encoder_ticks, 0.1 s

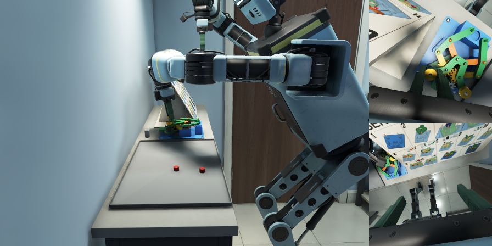R joints 158 40 -88 107 -53 105 -107, 397 -169 1146, 0 0 -100, 0 -100 0, 110. L joints 123 10 -93 74 103 -90 -97, 533 6 886, -17 -5 -98, -34 94 1, 23. Torso joints 357. Base. Camera 406 1185 1181, 6 -96 -27, -100 -5 -3
3851,2501,1045,3270,1439,3242,831,110,3449,2158,985,2885,3223,1029,949,23,357,0,0,2048

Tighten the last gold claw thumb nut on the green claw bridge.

3850,2501,1045,3270,1439,3242,830,110,3447,2158,988,2882,3220,1031,934,18,357,0,0,2048
